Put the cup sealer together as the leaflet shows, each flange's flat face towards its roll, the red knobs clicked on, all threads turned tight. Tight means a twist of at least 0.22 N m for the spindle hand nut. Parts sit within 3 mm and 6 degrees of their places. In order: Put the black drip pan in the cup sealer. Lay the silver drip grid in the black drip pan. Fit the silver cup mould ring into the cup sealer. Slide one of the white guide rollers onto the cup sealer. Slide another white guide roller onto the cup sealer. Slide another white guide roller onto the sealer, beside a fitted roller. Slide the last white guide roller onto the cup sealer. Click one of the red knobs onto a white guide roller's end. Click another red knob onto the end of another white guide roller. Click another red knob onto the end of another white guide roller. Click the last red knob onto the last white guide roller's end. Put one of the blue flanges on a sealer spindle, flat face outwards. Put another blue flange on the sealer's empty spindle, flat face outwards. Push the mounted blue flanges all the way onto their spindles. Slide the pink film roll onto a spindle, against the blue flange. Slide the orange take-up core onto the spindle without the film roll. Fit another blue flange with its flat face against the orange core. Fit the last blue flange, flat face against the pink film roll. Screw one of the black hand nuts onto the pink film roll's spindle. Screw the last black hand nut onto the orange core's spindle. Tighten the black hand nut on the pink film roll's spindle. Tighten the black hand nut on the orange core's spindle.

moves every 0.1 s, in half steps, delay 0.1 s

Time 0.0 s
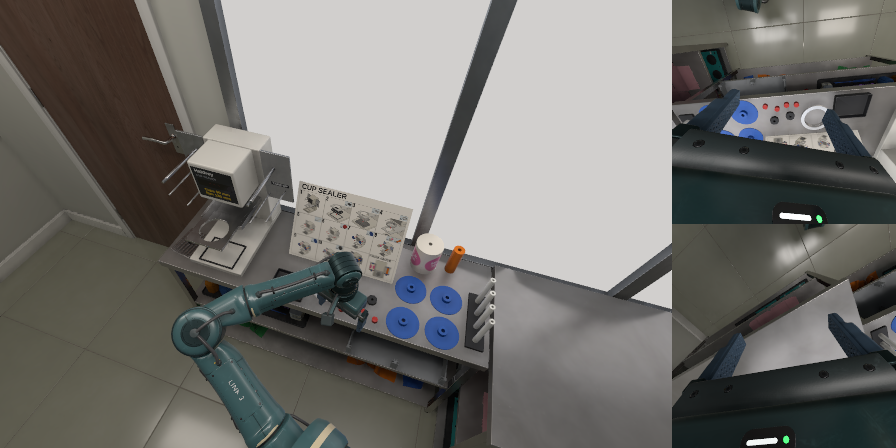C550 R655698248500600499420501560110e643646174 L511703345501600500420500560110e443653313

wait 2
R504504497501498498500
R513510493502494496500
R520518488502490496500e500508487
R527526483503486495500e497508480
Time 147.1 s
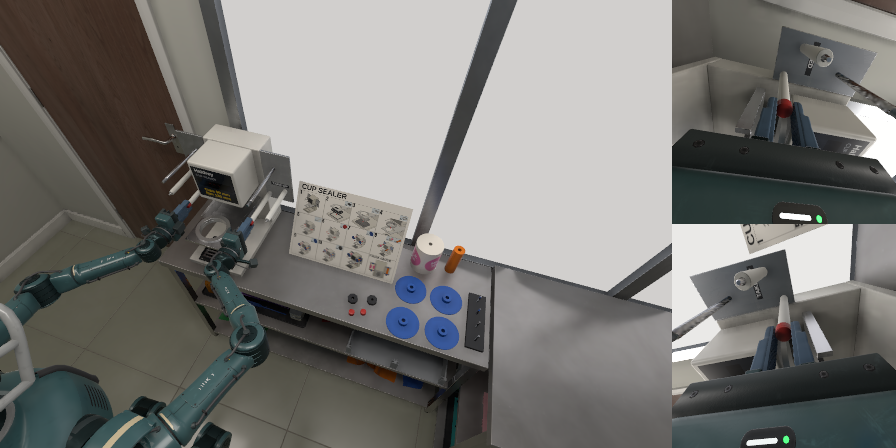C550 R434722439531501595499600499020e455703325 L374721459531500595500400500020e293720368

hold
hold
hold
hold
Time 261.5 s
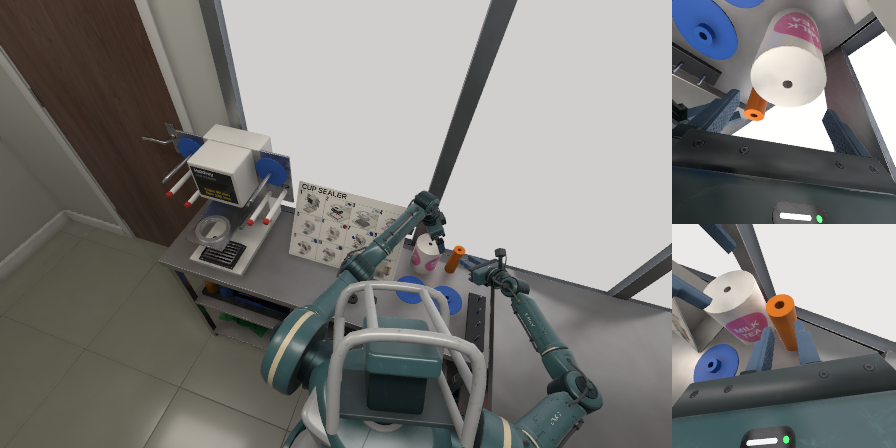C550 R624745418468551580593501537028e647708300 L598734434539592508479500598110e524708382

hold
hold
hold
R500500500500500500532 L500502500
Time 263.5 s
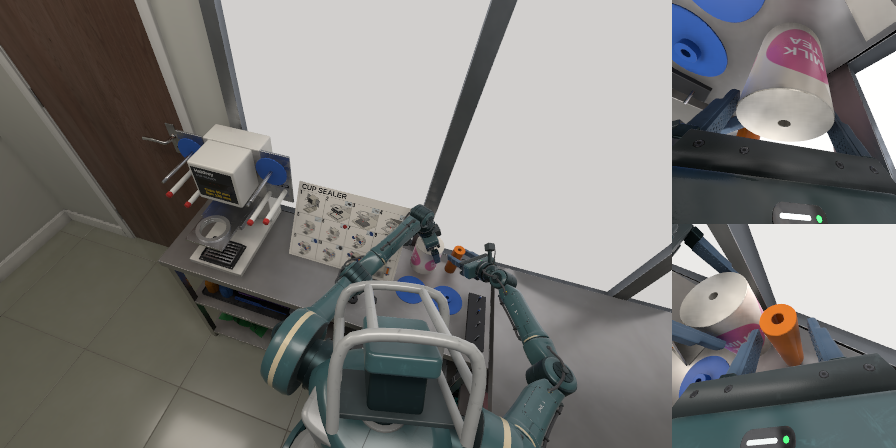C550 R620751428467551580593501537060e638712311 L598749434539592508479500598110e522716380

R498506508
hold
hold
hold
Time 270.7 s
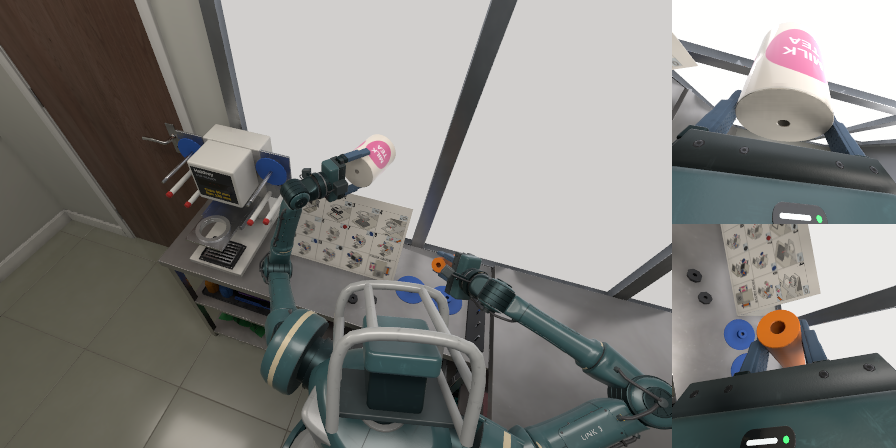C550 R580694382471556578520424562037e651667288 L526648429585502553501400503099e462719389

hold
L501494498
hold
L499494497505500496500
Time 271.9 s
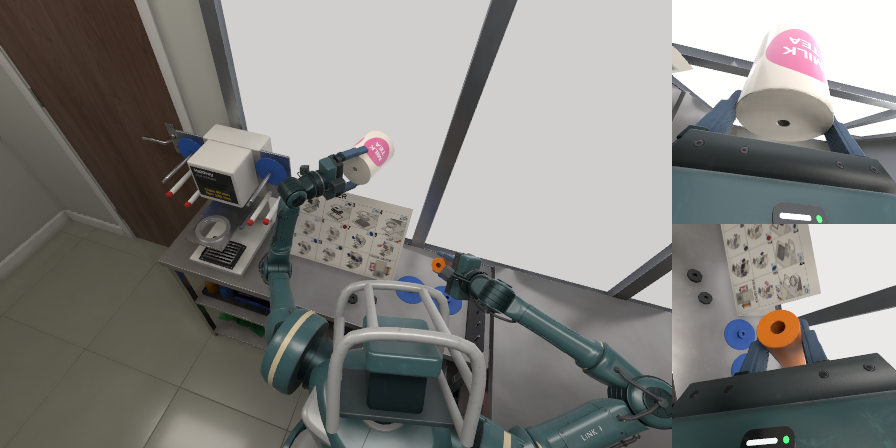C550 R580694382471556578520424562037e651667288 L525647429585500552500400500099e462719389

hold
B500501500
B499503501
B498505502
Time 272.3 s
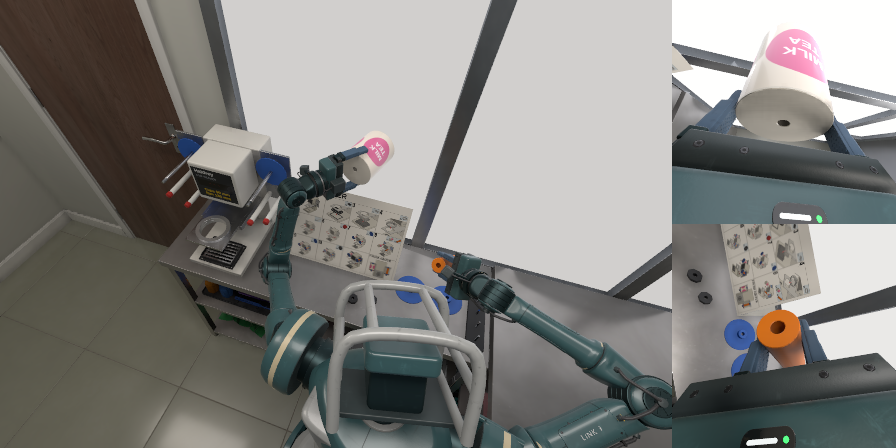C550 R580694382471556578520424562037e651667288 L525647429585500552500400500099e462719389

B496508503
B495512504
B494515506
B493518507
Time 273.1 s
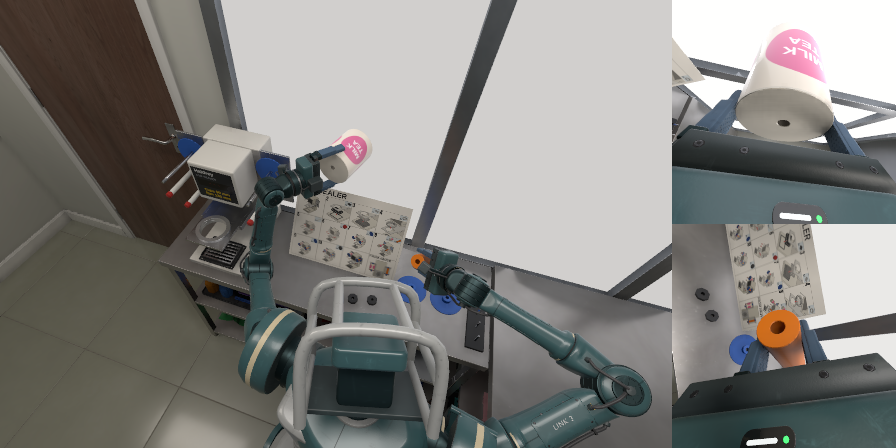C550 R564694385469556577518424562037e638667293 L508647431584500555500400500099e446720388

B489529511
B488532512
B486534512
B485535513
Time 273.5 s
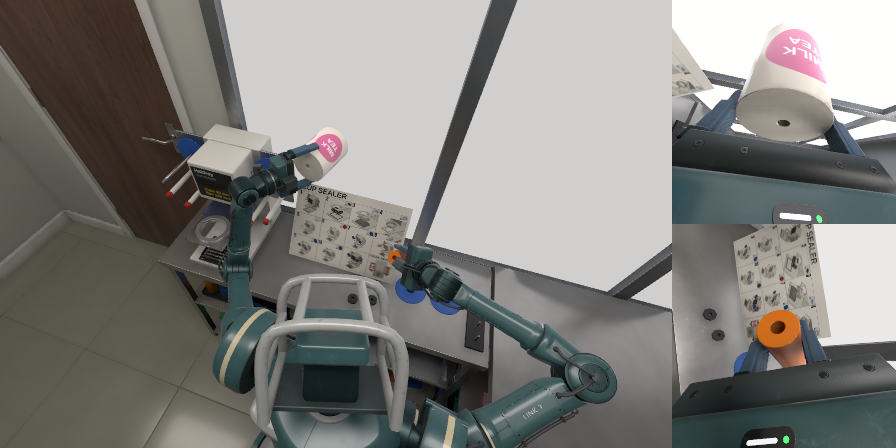C550 R548694388466556576516424563037e624667299 L491647432582500557500400500099e430720388

B485536513
B485537514
B485538514
B484539515
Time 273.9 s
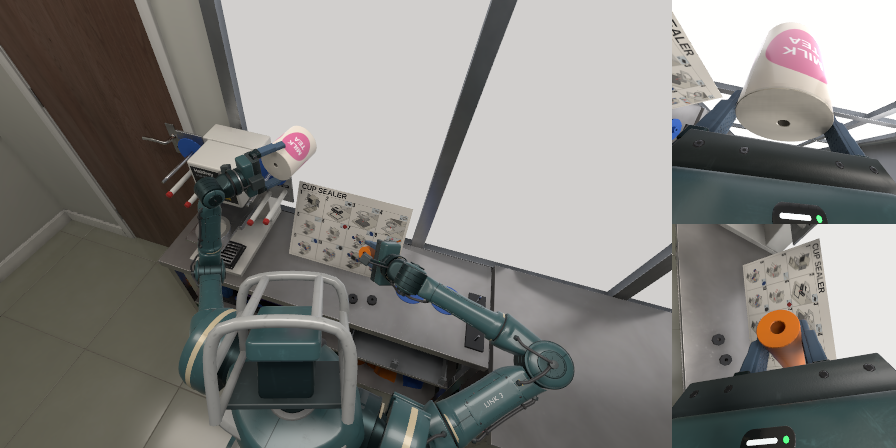C550 R527694391464556575514424564037e607667305 L468647433580500560500400500099e409720386

B484540515
B483541515
B484541514
B484540514
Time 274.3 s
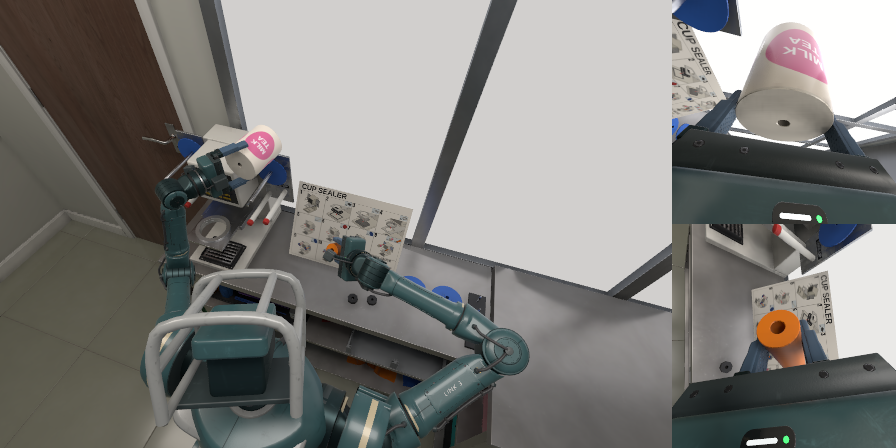C550 R504694393460556573511424564037e588667311 L443647432577500564500400500099e386720383

L504494497504500497500 B484540515
B484539515
L499494497 B484539514
B484538514
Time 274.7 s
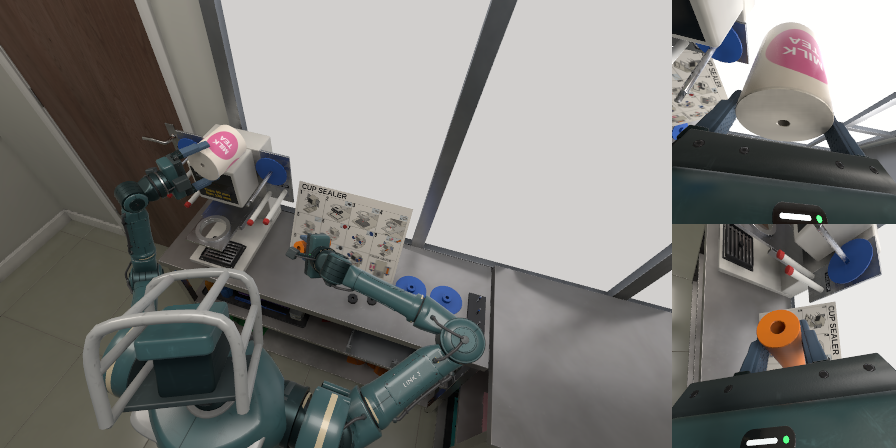C550 R481694394457556571508424564037e568667316 L418647431574500567500400500099e364720379

B485536513
B486534513
B487534512
B487532512
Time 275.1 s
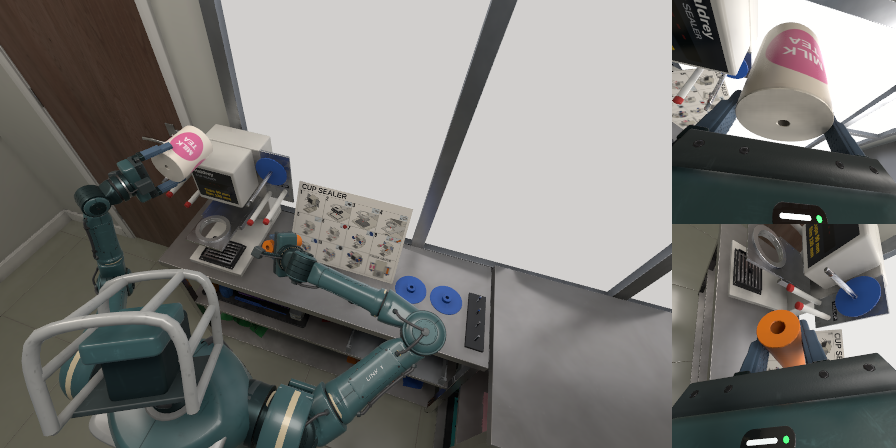C550 R460694394454556569505424565037e550667319 L396647428571500570500400500099e343720374

B488530511
R501498498 B489527510
B490525509
B491523509
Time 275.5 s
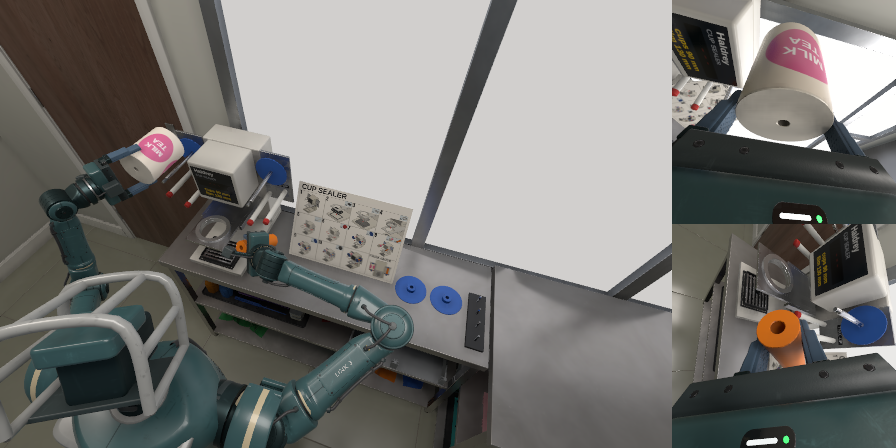C550 R442694394452556568503424565037e535667322 L377647426569500572500400500099e326720370

B492521508
B493518506
B494515505
B495512505
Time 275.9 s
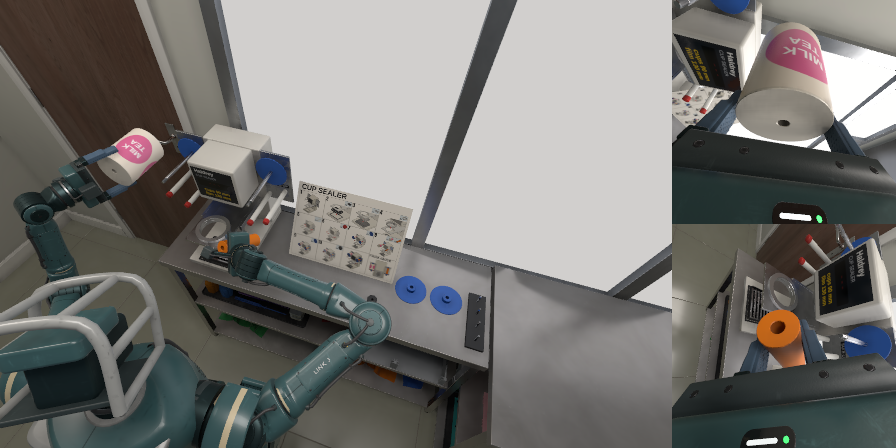C550 R430694393451556567502424565037e524667323 L364647424567500574500400500099e315720367

B496510504
B497507502
hold
hold
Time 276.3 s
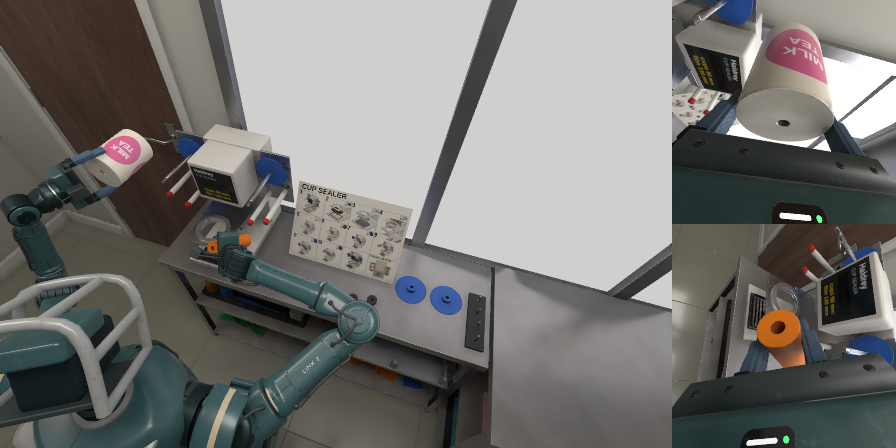C550 R424694393450556566501424565037e519667324 L358647423566500575500400500099e309720365

hold
hold
hold
hold
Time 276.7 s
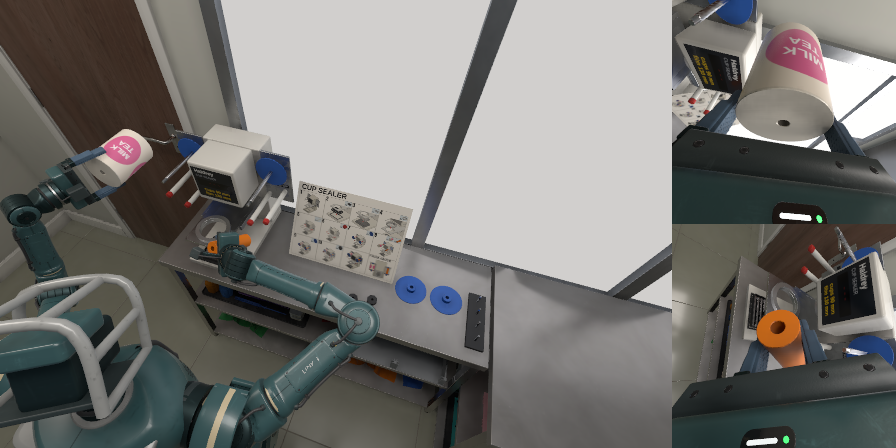C550 R424694393450556566501424565037e519667324 L358647423566500575500400500099e309720365

hold
L501496498
hold
hold
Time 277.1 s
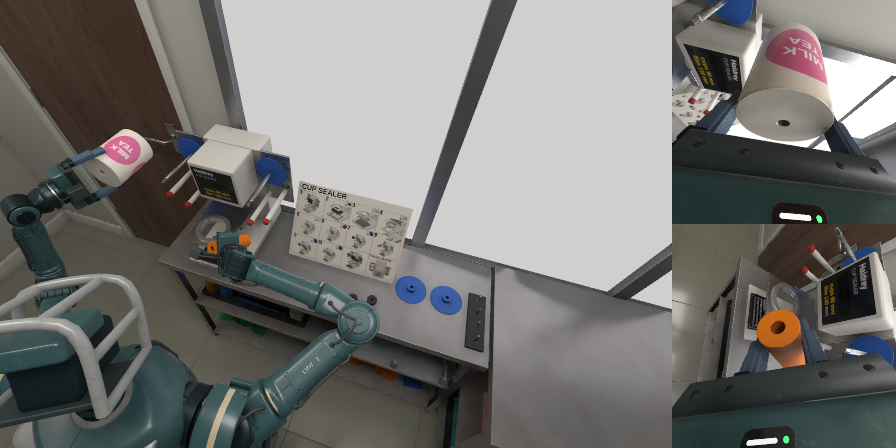C550 R424694393450556566501424565037e519667324 L358647423566500575500400500099e309720365

hold
hold
hold
hold
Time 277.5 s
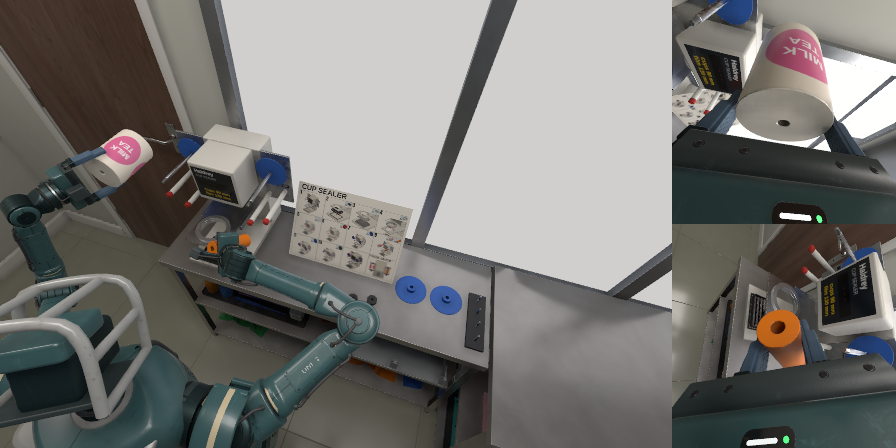C550 R424694393450556566501424565037e519667324 L358647423566500575500400500099e309720365

hold
hold
hold
hold
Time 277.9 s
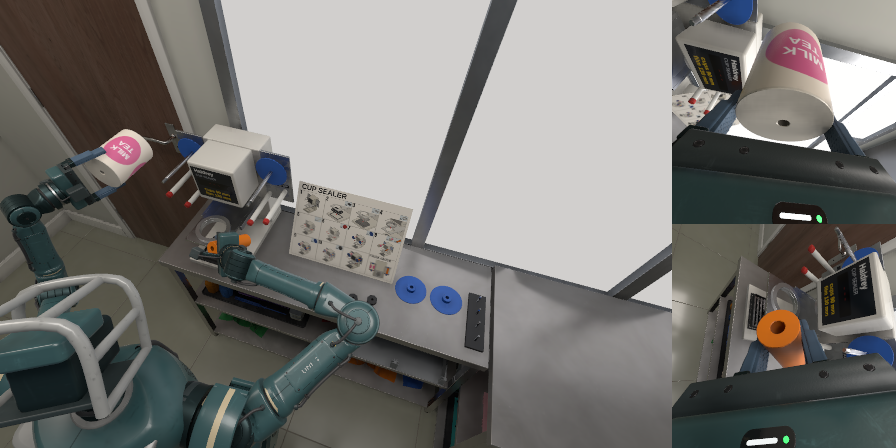C550 R424694393450556566501424565037e519667324 L358647423566500575500400500099e309720365

hold
hold
hold
hold
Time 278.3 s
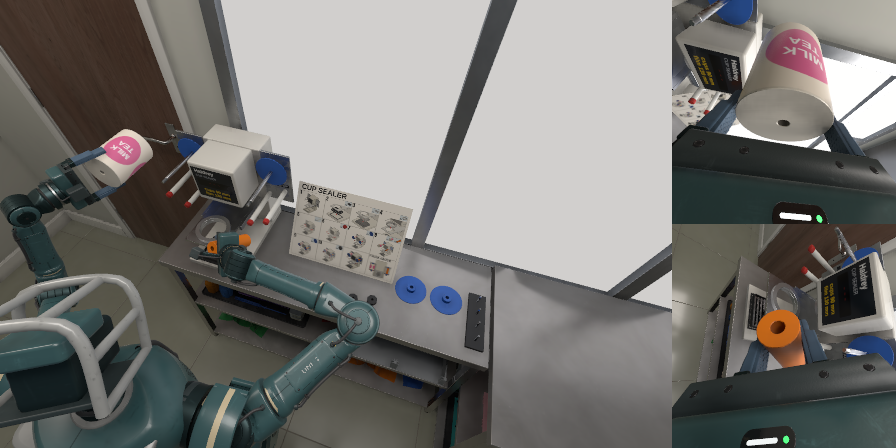C550 R424694393450556566501424565037e519667324 L358647423566500575500400500099e309720365

hold
hold
hold
hold
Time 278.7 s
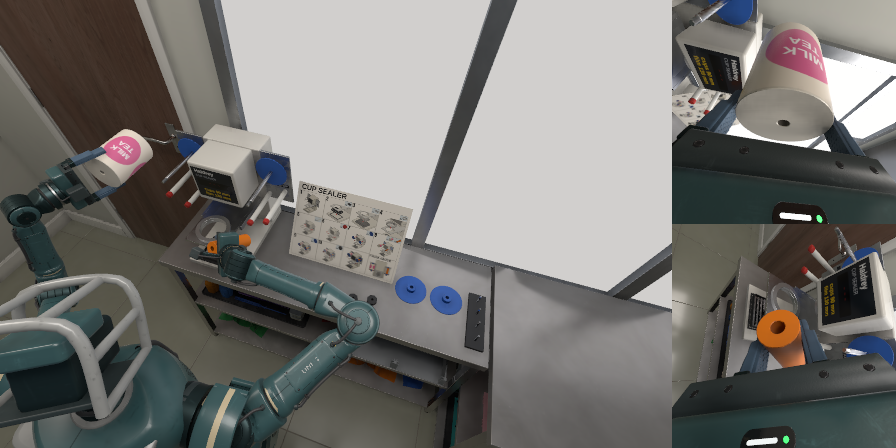C550 R424694393450556566501424565037e519667324 L358647423566500575500400500099e309720365

hold
R500498500501498498500 L501514498
R501498503505496496500 L500538500
R503500506507492490500 L501570503503502499500
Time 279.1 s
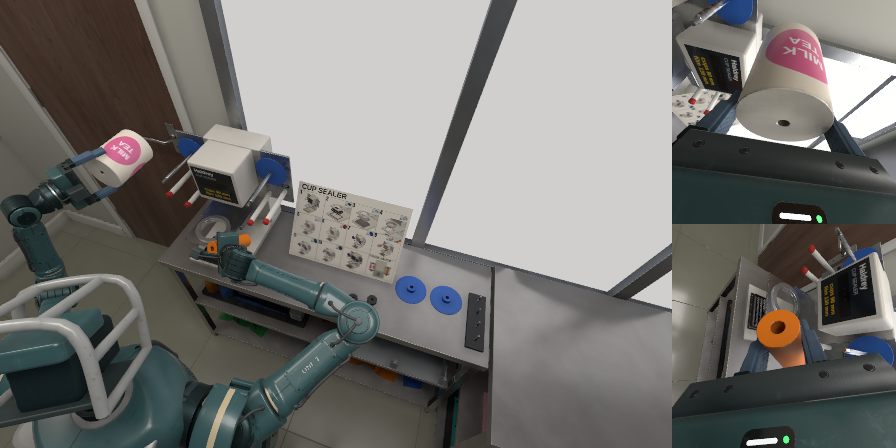C550 R424694393450556566500424565037e519667324 L358649422566499575500400499099e309721364

R503500511510490485500 L503592504e512580452
R505498516516486479500 L503606506504502497500e521588441
R506498519518482475500 L503606506505500498500e523584433
R506498519519482474500 L502600505e523572433
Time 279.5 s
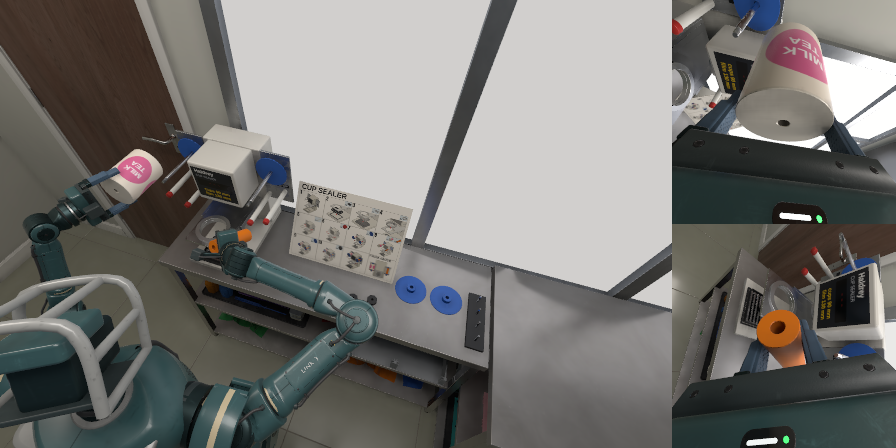C550 R425694395450556566487420558037e518667324 L358668424567499574499400499099e311737354

R506498519519482474500 L501592503503498499500e524562438
R506498519519480474500 L502562501e519540456
R507498520519480474500 L502530501e511520476
R507500520520480475500 L503506499e505506491
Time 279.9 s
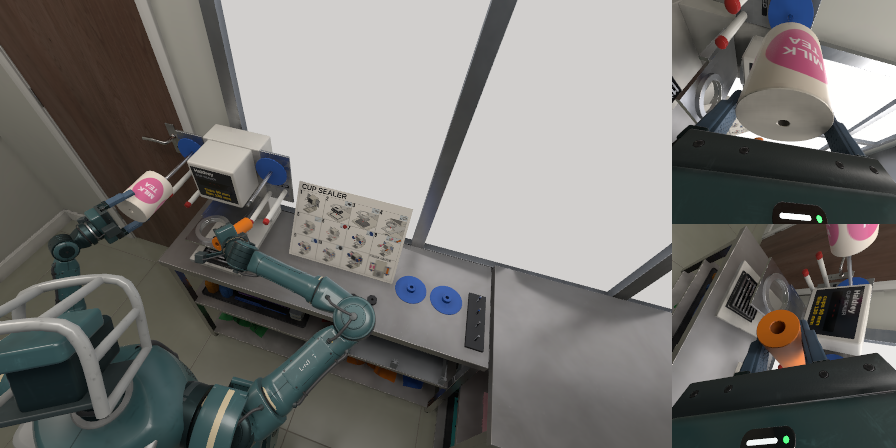C550 R426694400452557567464418544037e517665325 L358688425566499575499400499099e315750341

R506500519519482474500 L501498498e504504497
R503498515517484477500 Le504502500
R503498511514488483500
R505498507508492489500 L501494498505498498500
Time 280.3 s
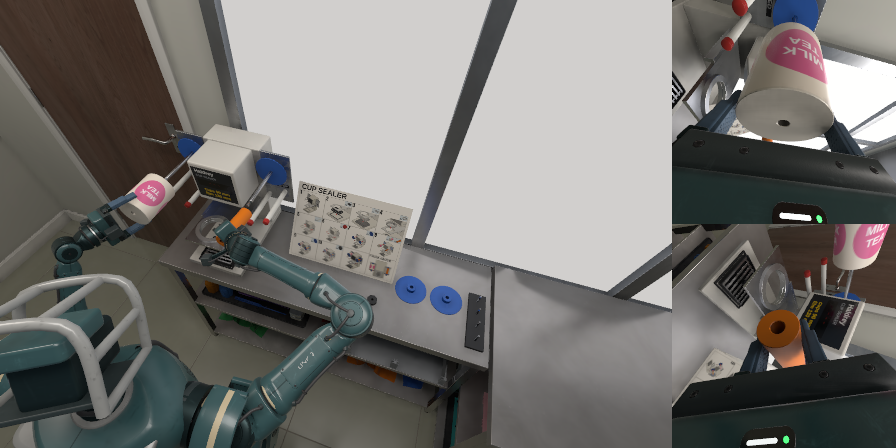C550 R427694404453557568444421527037e516664326 L358690425566499575500400499099e315751340

R503498504504496493500
R502498501
hold
R501498498502500501500
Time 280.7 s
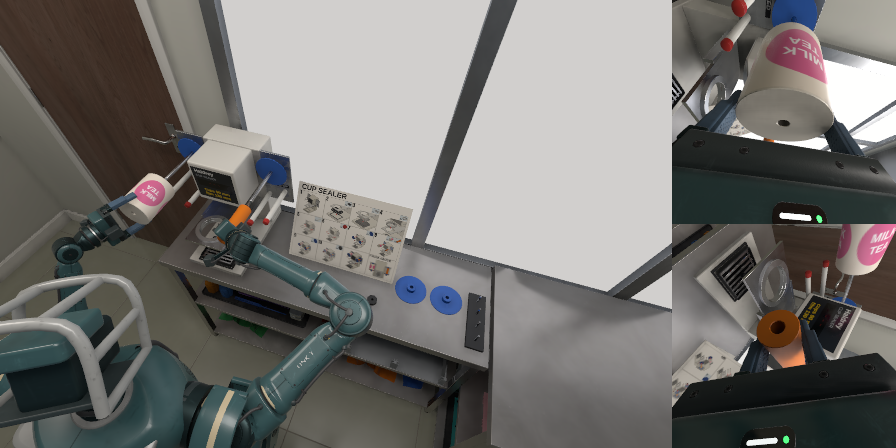C550 R427694406454557568439424521037e515664327 L358690425566499575499400499099e316751340

hold
hold
hold
hold
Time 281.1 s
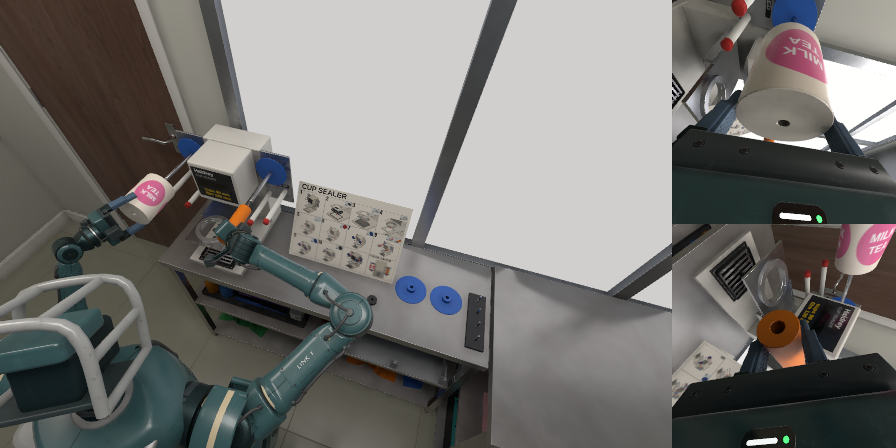C550 R427694405453556568439424521037e515664327 L358690425566499575499400499099e316751340

L501492498
L502490496
hold
hold
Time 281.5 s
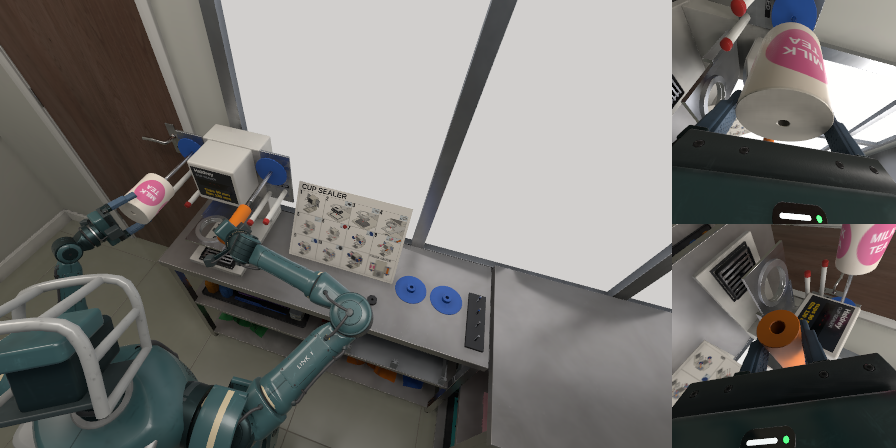C550 R427694406453556568439424521037e515664327 L359689425566499575499400499099e316751340

R501498498
hold
hold
hold
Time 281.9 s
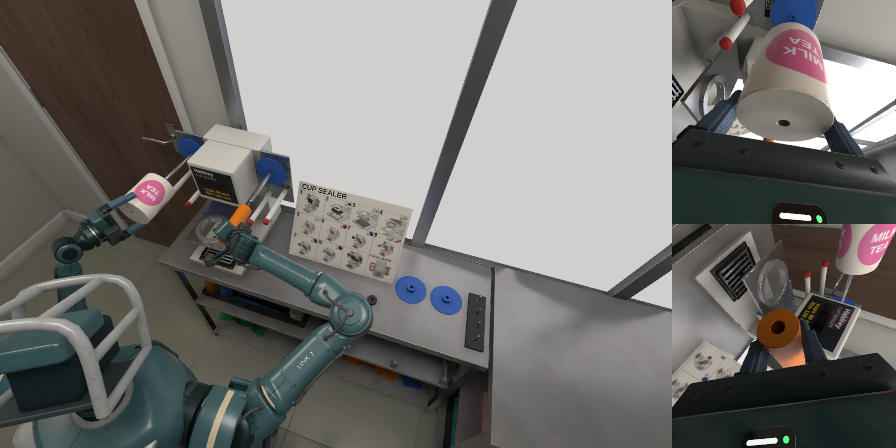C550 R427694405453556568439424521037e515664327 L359689425566499575500400499099e316751340

hold
hold
hold
hold
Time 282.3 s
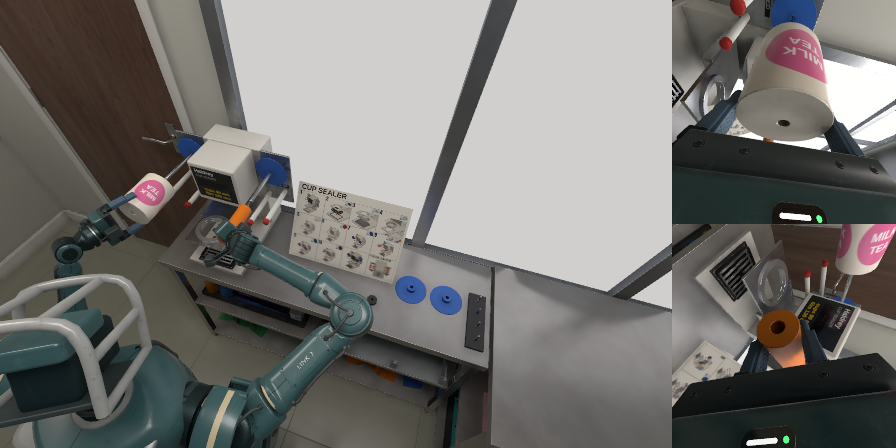C550 R427694405453556568439424521037e515664326 L359689425566499575499400499099e316751340

hold
hold
hold
hold
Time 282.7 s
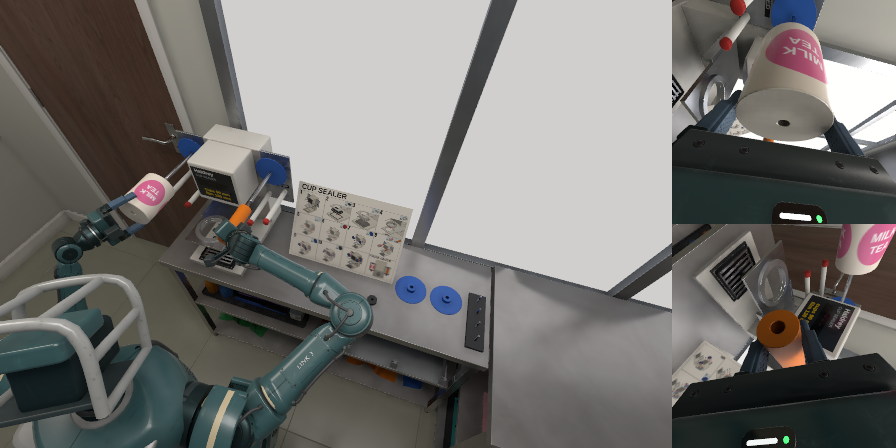C550 R427694405453556568439424521037e515664326 L359689425566499575499400499099e316751340

hold
hold
hold
hold
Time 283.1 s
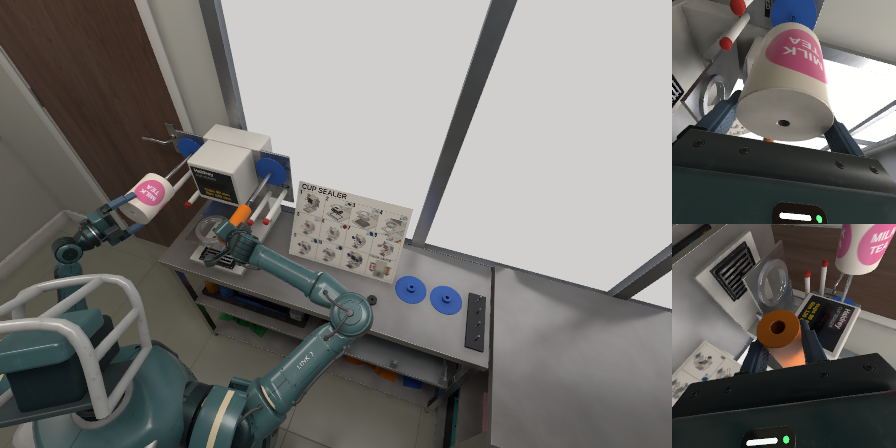C550 R427694405453556568439424521037e515664326 L359689425566499575499400499099e316751340

hold
hold
hold
hold
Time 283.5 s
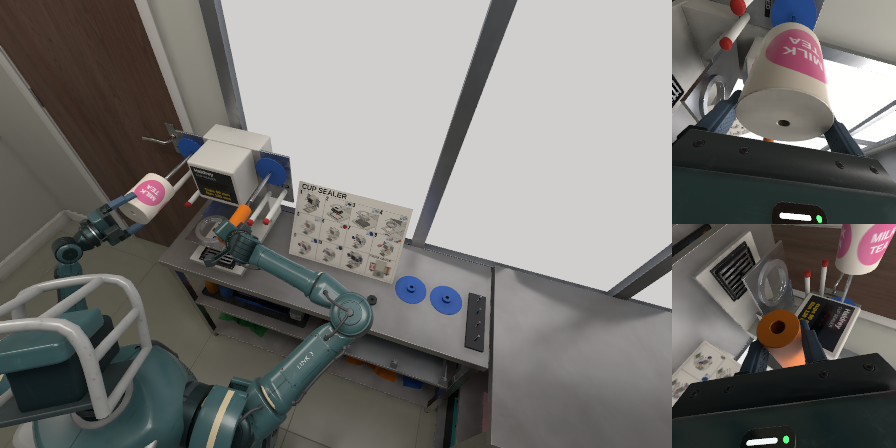C550 R427694405453556568439424521037e516664327 L359689425566499575499400499099e316751340

hold
hold
hold
hold
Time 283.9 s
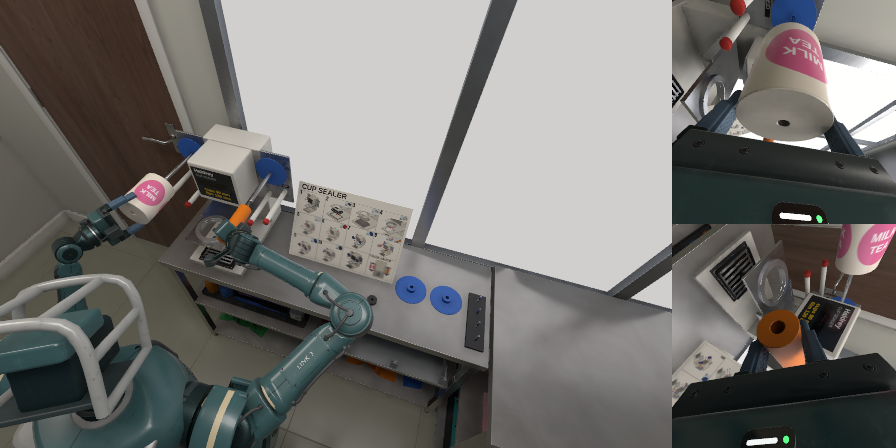C550 R427694405453556568439424521037e515664327 L359689425566499575499400499099e316751340

hold
hold
hold
hold
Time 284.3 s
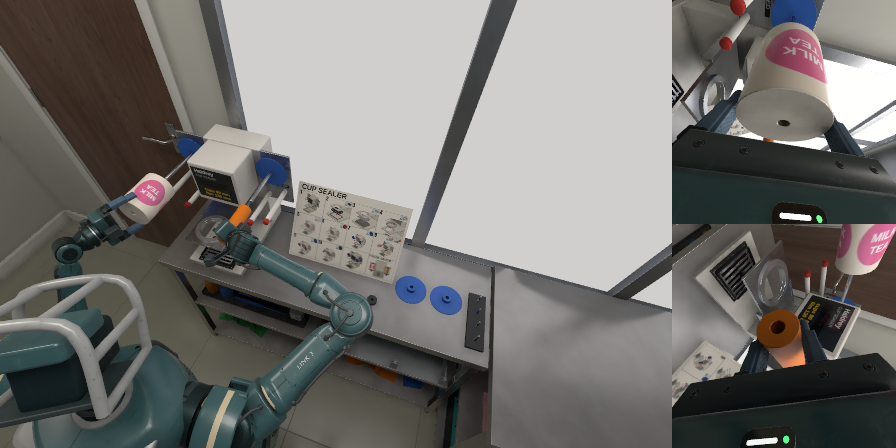C550 R427694405453556568439424521037e515664327 L359689425566499575499400499099e316751340

hold
hold
hold
hold
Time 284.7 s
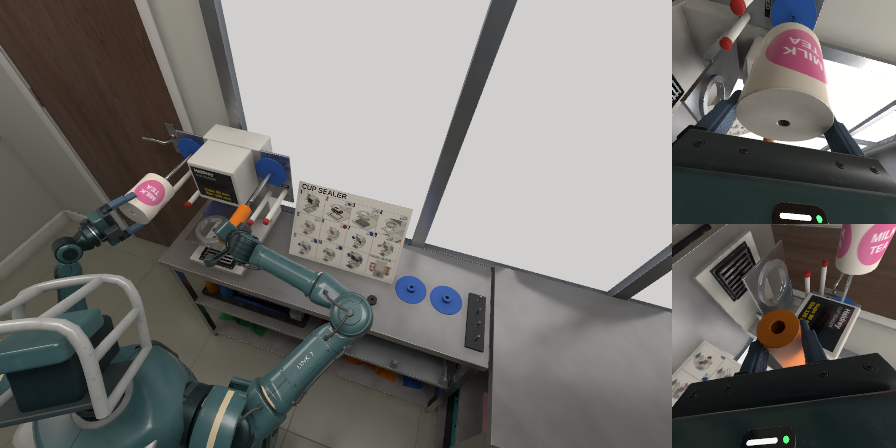C550 R427694405453556568439424521037e515664327 L359689425566499575499400499099e316751340

hold
hold
hold
hold
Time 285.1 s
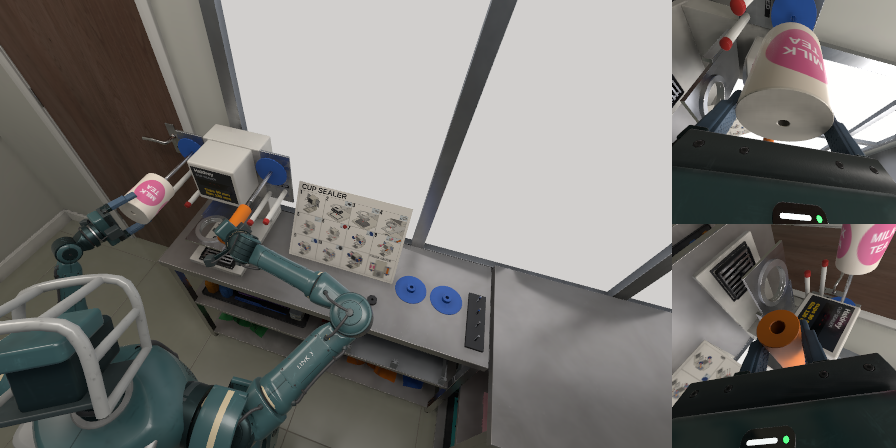C550 R427694405453556568439424521037e516664327 L359689425566499575499400499099e316751340

hold
hold
hold
hold
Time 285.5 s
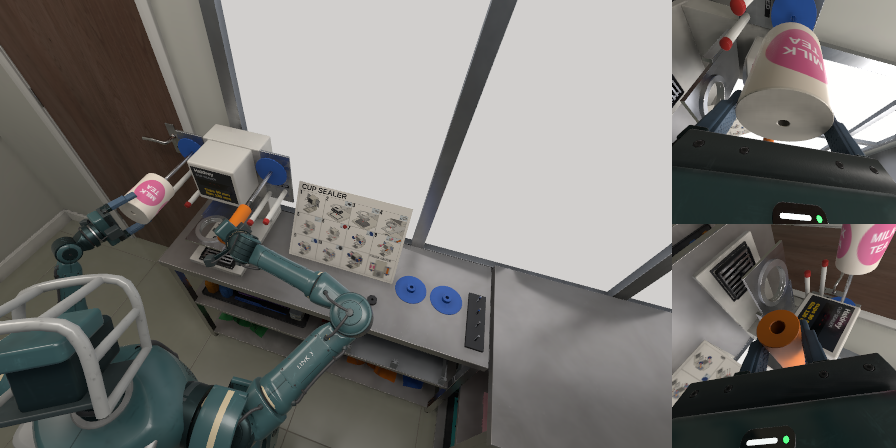C550 R427694405453556568439424521037e516664327 L359689425566499575499400499099e316751340

L500494500
R502498501
R503498504 L503494504
R503500506500498500500 L503494506
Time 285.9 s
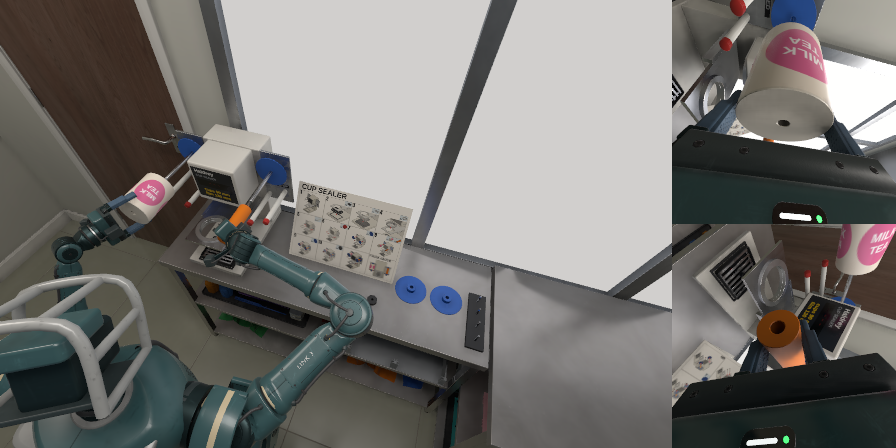C550 R428694406453556568439424521037e515664327 L359689425566499575499400499099e316751340

R505500512 L505494512
R507498517500500500500 L508494515
R506498519 L507494517
R505500516 L506494514
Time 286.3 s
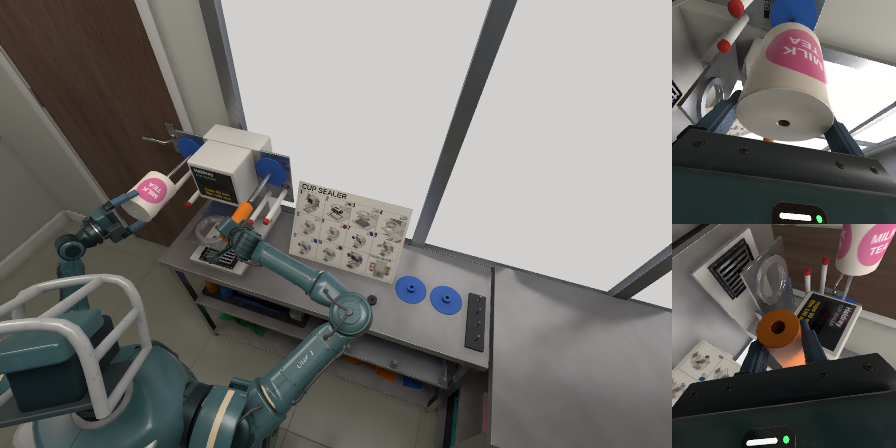C550 R429694408453556568439424521037e515665327 L360689428566499575499400499099e316750342

R503500511 L504494509
R503498504 L503494504
hold
hold
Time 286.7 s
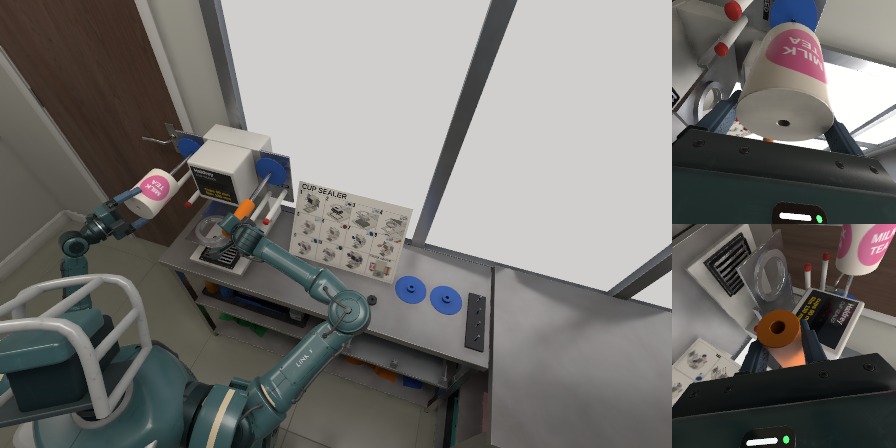C550 R429694411453556568439424521037e515665328 L360689431566499575499400499099e317749344

hold
hold
R503498506 L503494506
R508498518 L507494517
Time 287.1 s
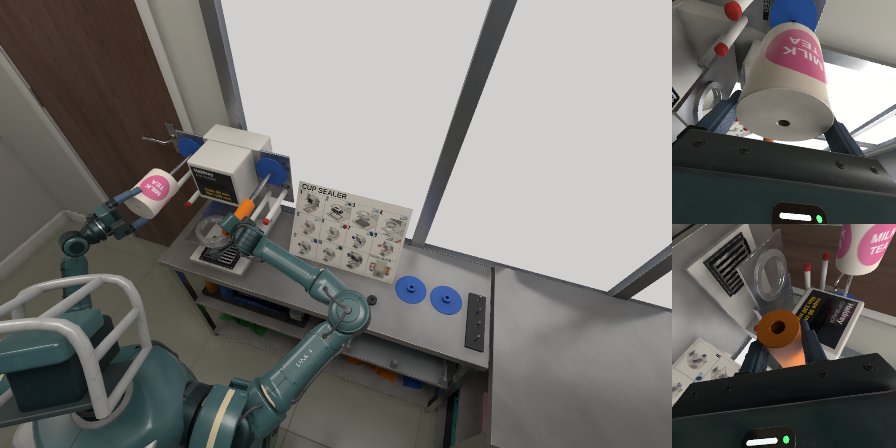C550 R429694411453556568439424521037e515665328 L360689431566499575499400499099e317749344

R512500536 L512494536
R517500552 L517494552e521484536
R523500567 L525494568e530478546
R525498575 L525494575e533474549
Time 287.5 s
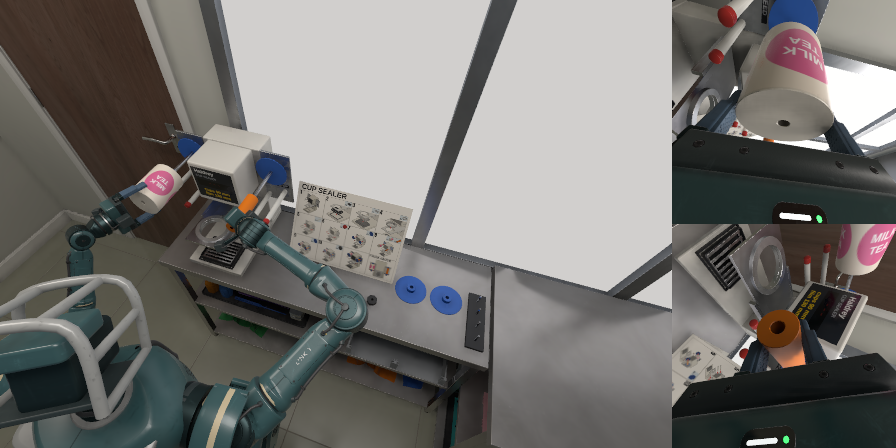C550 R432694418453557568439424521037e513667331 L363689438566499575499400499099e319747348

R526498578 L525494575e533470548
R527498576 L525494575e533468548
R526498573 L525492575e534464546
R524498570 L525494568e532466542
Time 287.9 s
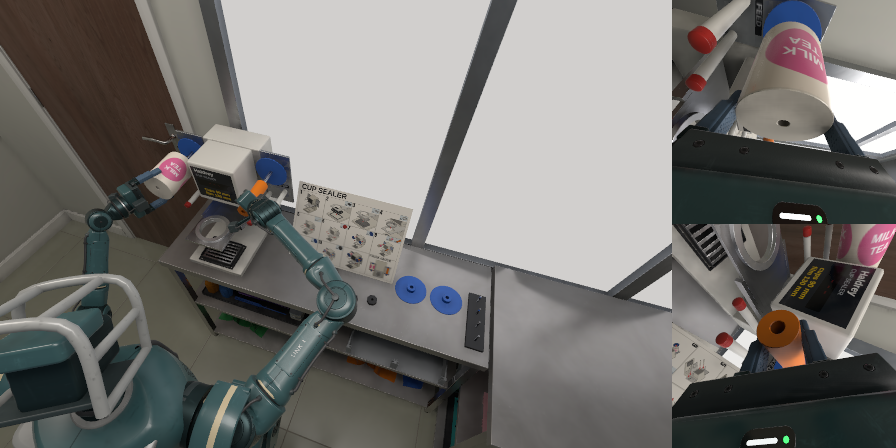C550 R437695435453557567439424521037e507671338 L368689455566499575499400499099e326741359

R520496556 L521492554e528470533
R514498537 L514492537e521478525
R510496524 L510492524e514484517
R506498514 L505492512e509492509
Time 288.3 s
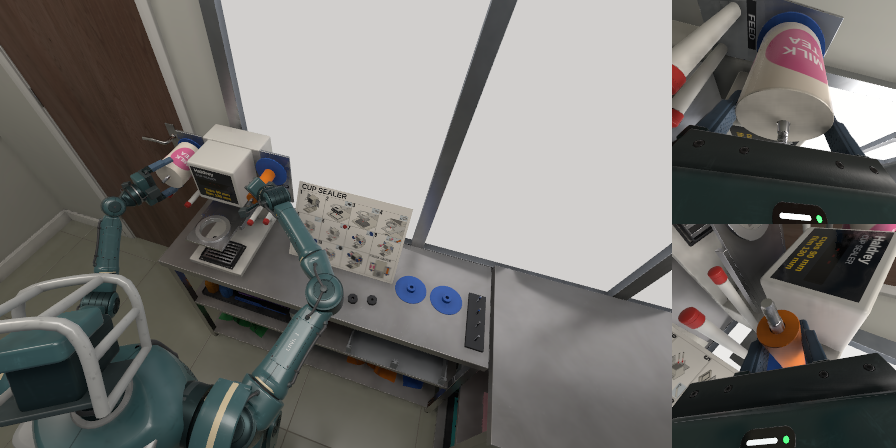C550 R441695447453557567439424521037e500674344 L372689467565499576499400499099e331735366

L503492506e508496506
Le507498504
hold
hold
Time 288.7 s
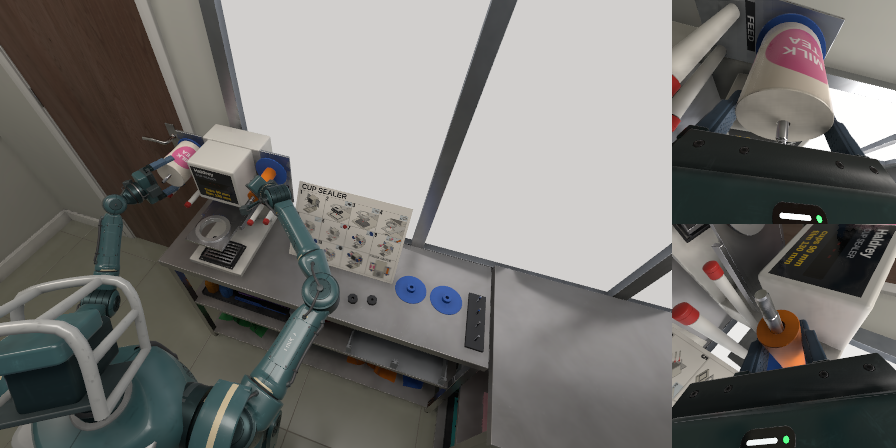C550 R441694448453557567439424521037e499675345 L372689468566499575500400499099e331734366

hold
hold
hold
hold
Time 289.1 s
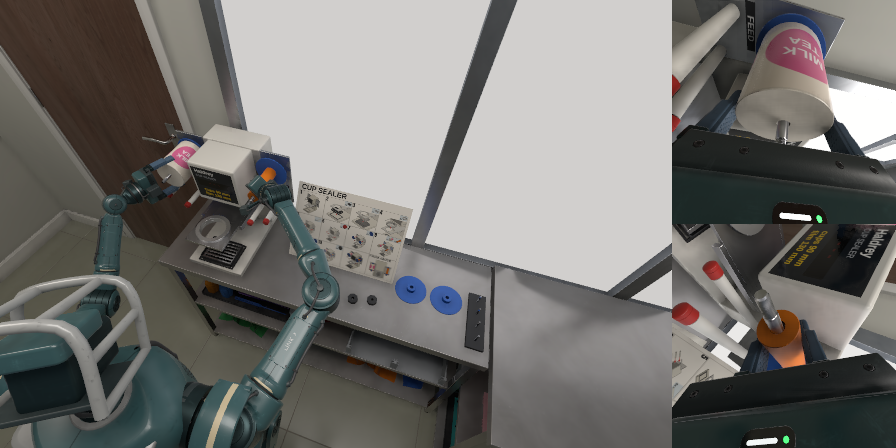C550 R441694448453557567439424521037e499675345 L372689468566499575500400499099e331734366

hold
hold
hold
hold
